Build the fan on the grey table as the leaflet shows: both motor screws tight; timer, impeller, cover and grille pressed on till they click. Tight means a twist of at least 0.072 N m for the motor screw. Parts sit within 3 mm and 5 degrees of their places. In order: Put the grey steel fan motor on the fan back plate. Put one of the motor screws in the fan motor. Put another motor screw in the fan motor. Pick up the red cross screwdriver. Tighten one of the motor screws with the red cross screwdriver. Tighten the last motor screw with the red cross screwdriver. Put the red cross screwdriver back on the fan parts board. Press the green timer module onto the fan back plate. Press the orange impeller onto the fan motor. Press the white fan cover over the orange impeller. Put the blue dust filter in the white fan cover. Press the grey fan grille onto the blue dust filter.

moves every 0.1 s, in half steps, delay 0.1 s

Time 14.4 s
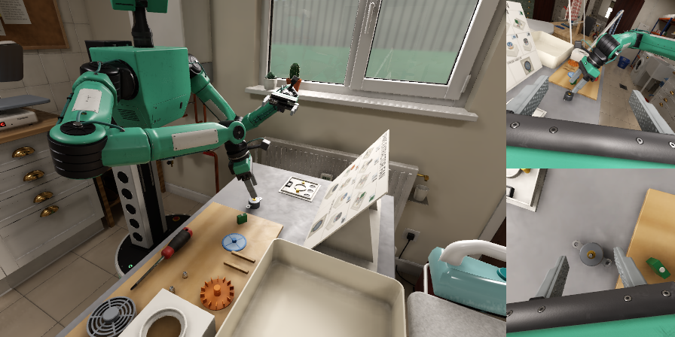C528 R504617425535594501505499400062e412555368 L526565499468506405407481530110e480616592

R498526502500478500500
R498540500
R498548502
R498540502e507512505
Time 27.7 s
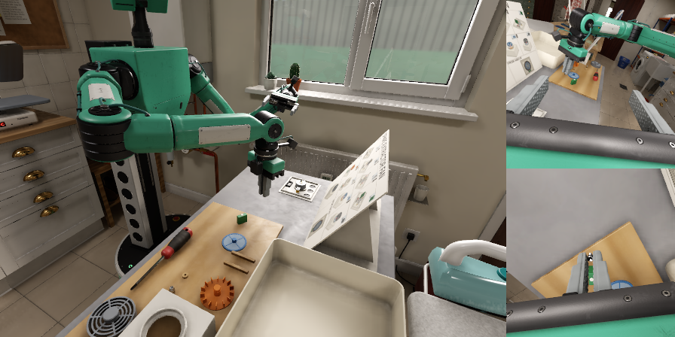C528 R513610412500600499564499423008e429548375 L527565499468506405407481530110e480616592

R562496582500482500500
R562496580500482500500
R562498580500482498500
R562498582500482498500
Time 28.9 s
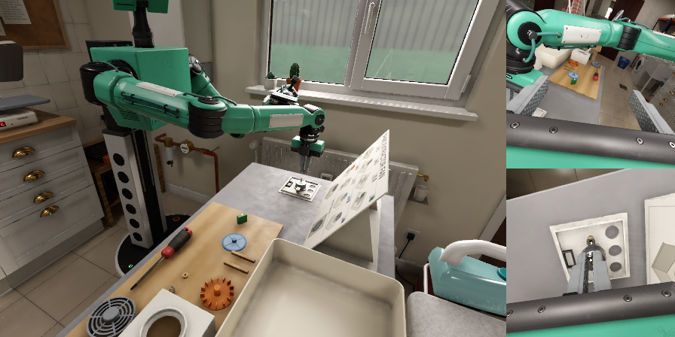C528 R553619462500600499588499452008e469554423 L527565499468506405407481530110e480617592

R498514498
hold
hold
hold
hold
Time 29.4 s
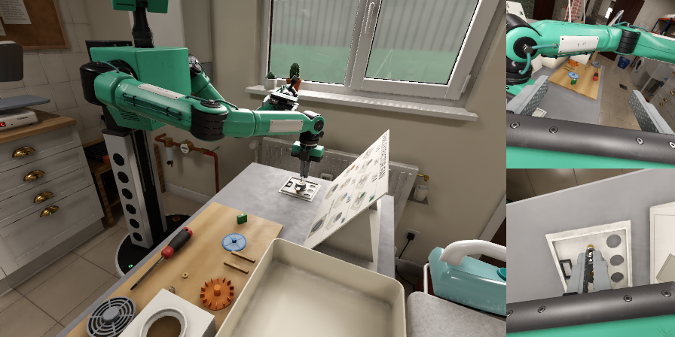C528 R554622462501600498588499452008e469555424 L527565499468506405407481530110e480617592

R495498497
R495498495
hold
hold
hold
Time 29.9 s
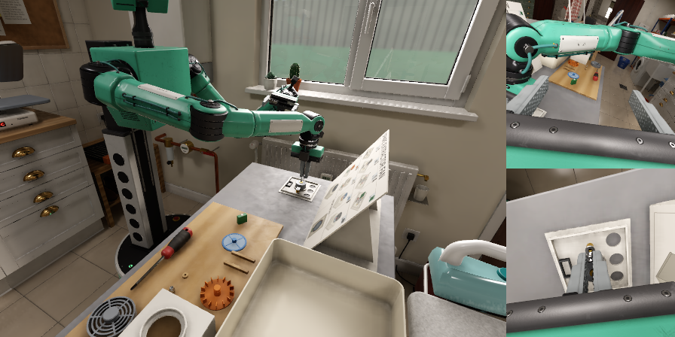C528 R553622461501600499588499452008e469555423 L527565499468506405407481530110e480617592

R498502500504500501500
R498506500507500503500
R498512498
R496514501
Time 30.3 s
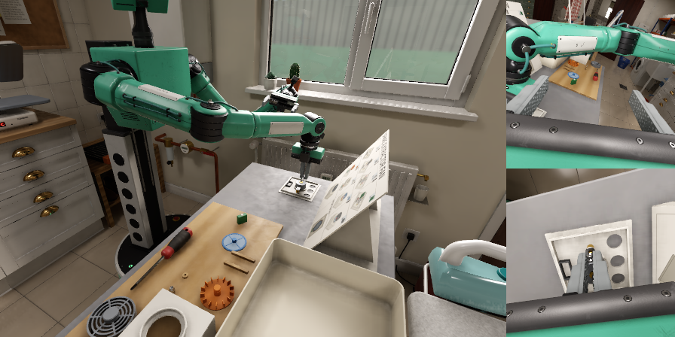C528 R553624461499600501588501452008e469556424 L527565499468506405407481530110e480617592

R496514501
R498510500
hold
hold
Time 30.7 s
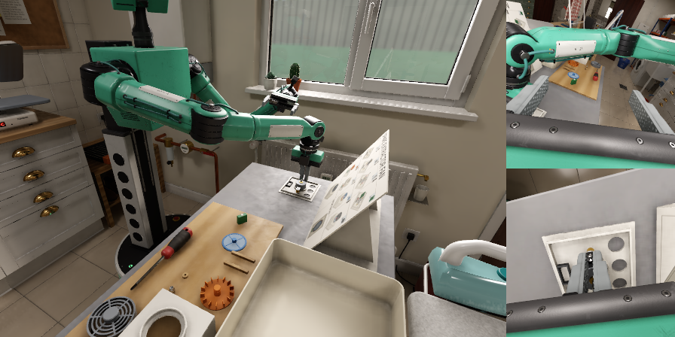C528 R553627461499600501588501452008e469558424 L527565499468506405407481530110e480617592

hold
R498498498500500500512
hold
hold
hold
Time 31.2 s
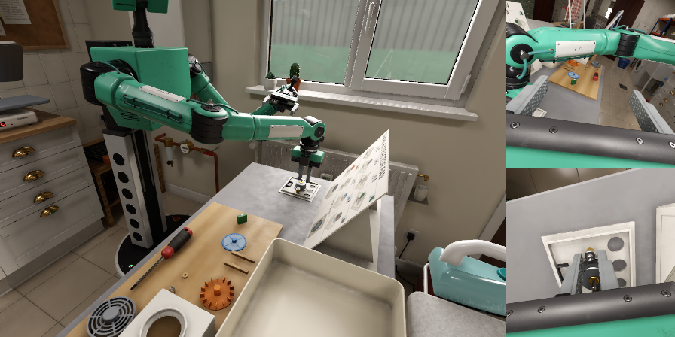C528 R553627461499600501588502452020e469558424 L527565499468506405407481530110e480617592

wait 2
R496482501
R496462499
R491438491500502500500
R481426479500504500500
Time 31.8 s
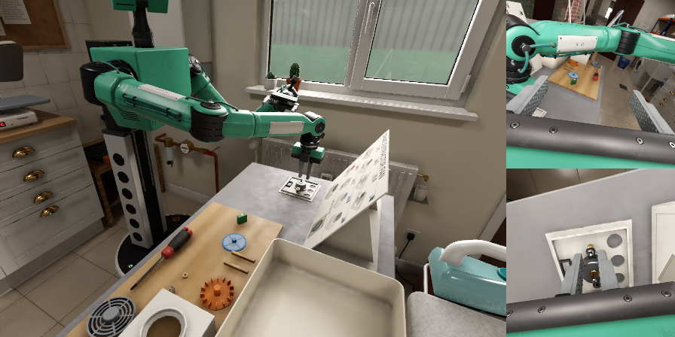C528 R553619461499600501587501451020e469554422 L527565499468506405407481530110e480617592

R461442453500510500500
R443472429500516500500
R433490417500518500500
R433496415500518500500
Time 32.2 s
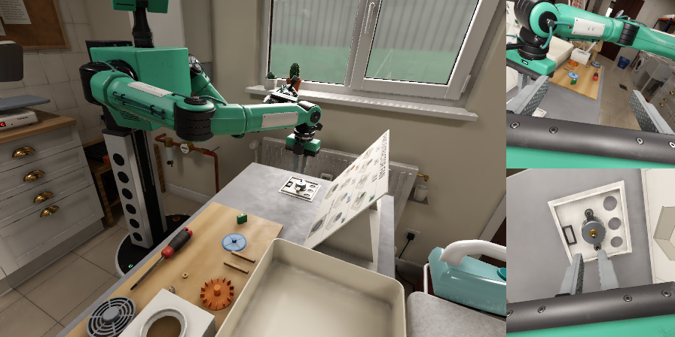C528 R544612449500600501583501444020e463550409 L527565499468506405407481530110e480617592

R433500417500518502500
R431500417500518502500
R431500417500518502500e434494433
R433500417500518502500
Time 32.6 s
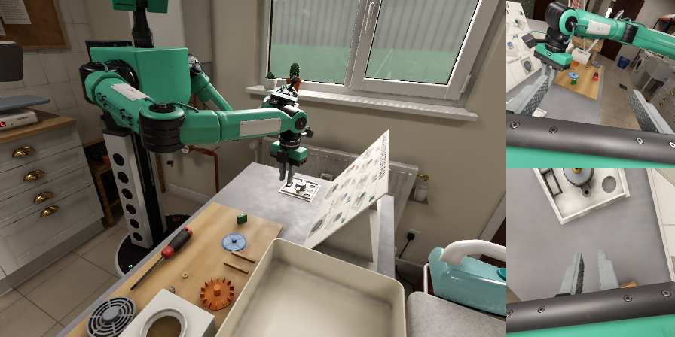C528 R527611429500600501573501432020e444549387 L527565499468506405407481530110e480616592

R434498419500518500500
R434498419500518500503
R434498419498518502500
R434500419498518502500
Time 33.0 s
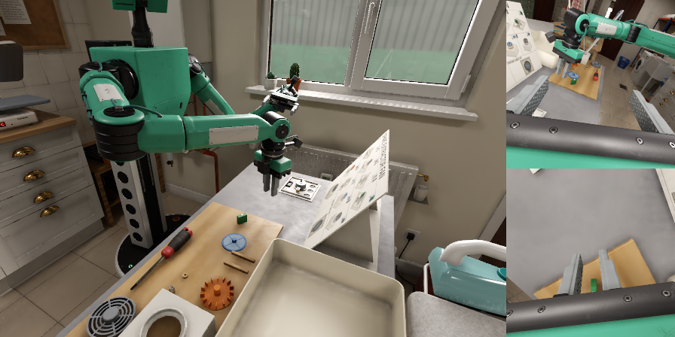C528 R514611412500600501564501423023e432549377 L527565499468506405407481530110e480616592

R434498419500518500500
R434498419500518500500
R434498419500518500500
R436498420498516500500
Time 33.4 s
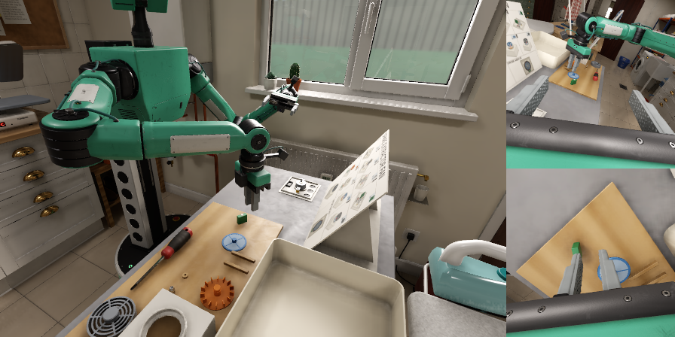C528 R500612394500600501553500415023e413548368 L526565499468506405407481530110e480616592

R436498420498516502500e430488480
R436498420500518502500e433486483
R434498419500518500500
R434498419498518500500
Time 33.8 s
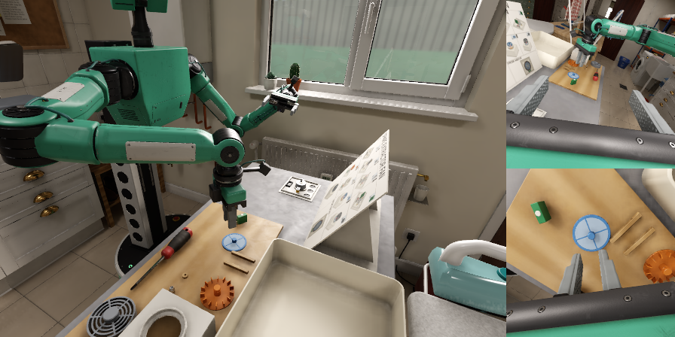C528 R483612373500600501539500408023e392545362 L527565499468506405407481530110e480616592

R434498421498518500500
R436500422500518500500
R436504420500516500500
R438510422498514500500
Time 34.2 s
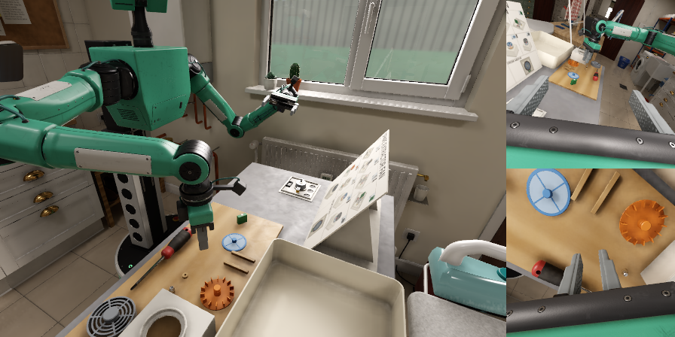C528 R470612358500600500528500404023e380544361 L526565499468506405407481530110e480616592

R446516433498512500500
R454520444498510500500
R468516462
R481510479500502500500
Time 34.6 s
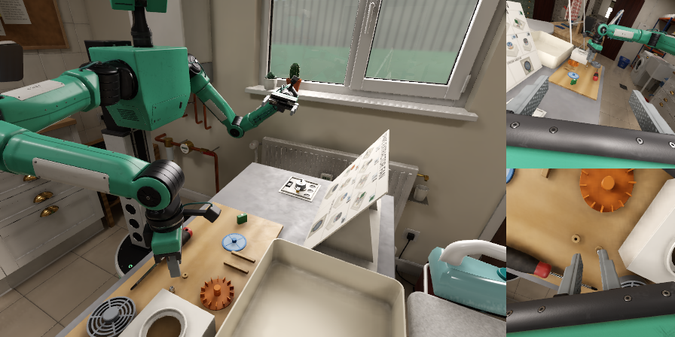C528 R458617343500600500520500402023e369544361 L526565499468506405407481530110e480616592

R489504492
hold
hold
hold
hold
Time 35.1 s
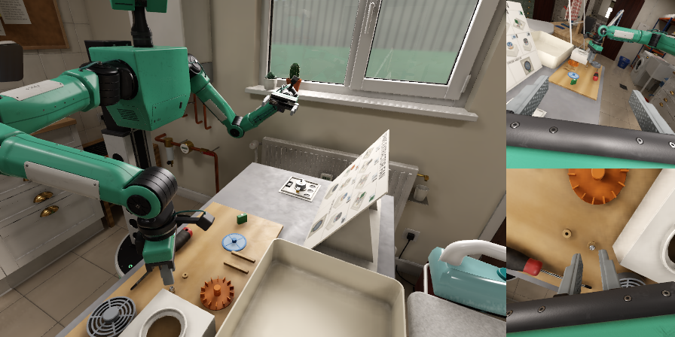C528 R457618341500600500519500402023e368544361 L526565499468506405407481530110e480616592

hold
R503496506
hold
hold
R498498502
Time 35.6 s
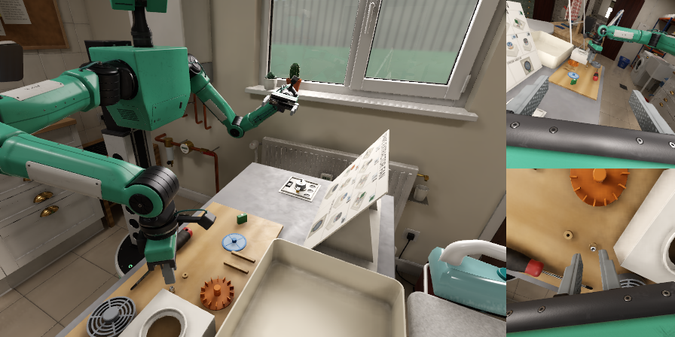C528 R458617342500600500519500402023e369544361 L527565499468506405407481530110e480616592

R494506499
R491518495500502500500
R493532497
R496540501
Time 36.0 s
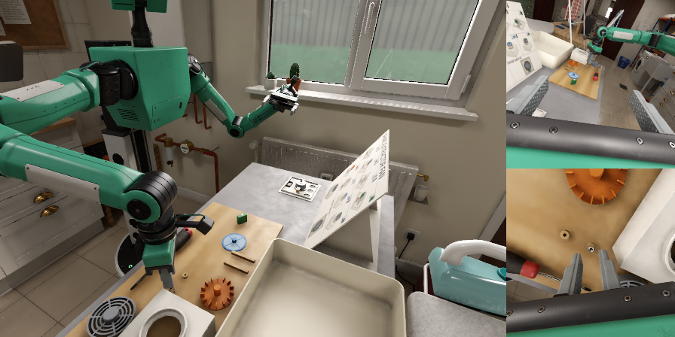C528 R457622341500600500519500402023e369545361 L526565499468506405407481530110e480616592

R498534502
R498522502
R498508502
hold
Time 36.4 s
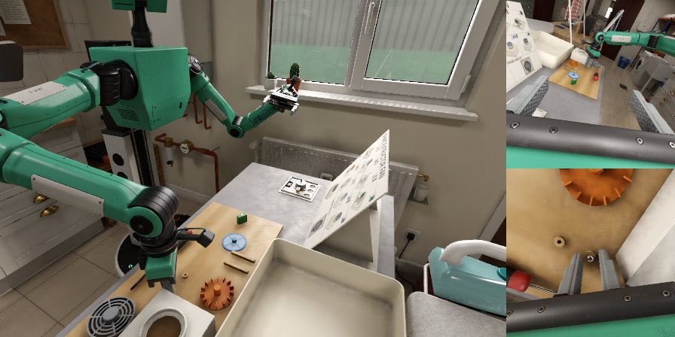C528 R457628341500600500519500402023e370546361 L527565499468506405407481530110e480616592

hold
R498498502500500500477
hold
hold
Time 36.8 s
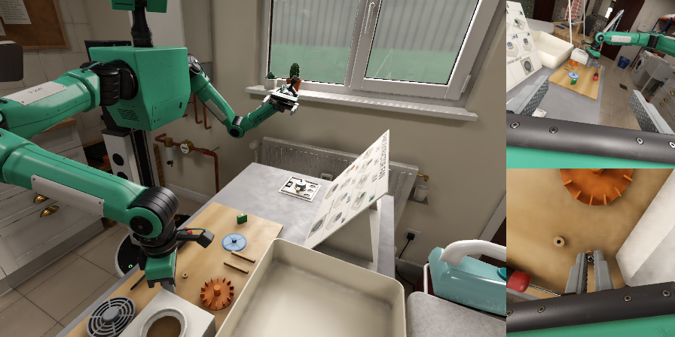C528 R456628341500600500519500402008e370546361 L526565499468506405407481530110e480616592

R500496502
hold
hold
hold
R498482502
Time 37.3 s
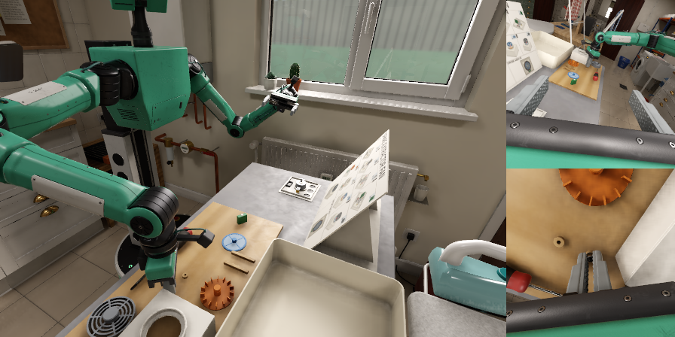C528 R457628340500600500519500402008e370546361 L526565499468506405407481530110e480616592

R501464506
R510446517500496500500e504482497
R523438531500492500500e516484498
R542456555500488500500e530496498
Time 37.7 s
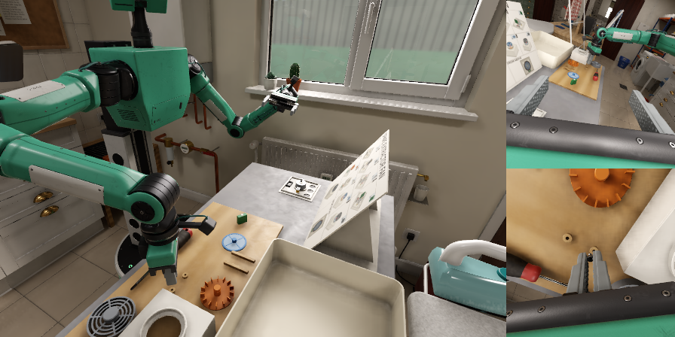C528 R459617344500600500522500402008e370544361 L526565499468506405407481530110e481617592

R555484575500482500500e550508499
R565498584498480500500e561510499
R565500584500480500500
R564496582500480500500
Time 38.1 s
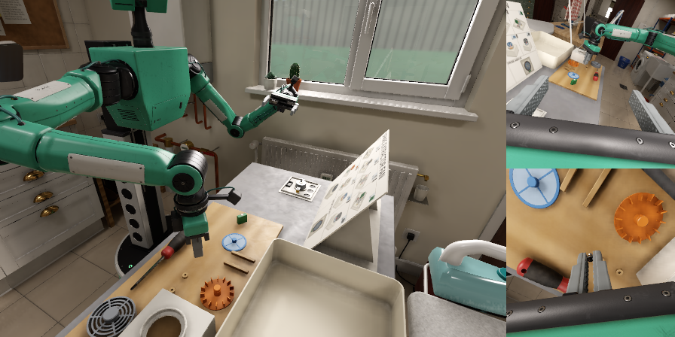C528 R471616358500600499534499406008e378544361 L527565499468506405407481530110e480616592

R563496584500480500500
R563498584500482500500
R564498582500482500500
R564498582500480500500
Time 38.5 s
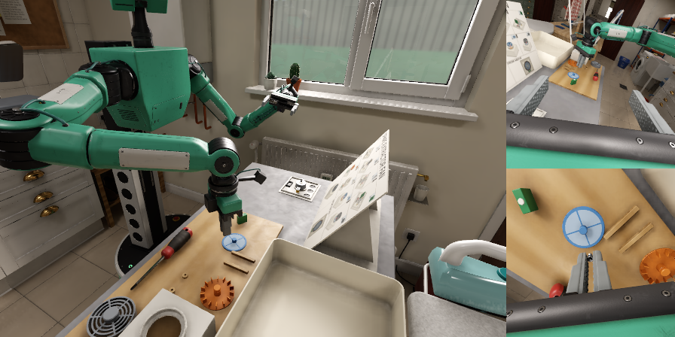C528 R488616378499600500549500413008e398547363 L526565499468506405407481530110e481617592

R562498582500480500500
R563496584500480498500
R565496584500480498500
R564496582500480500500e584502536
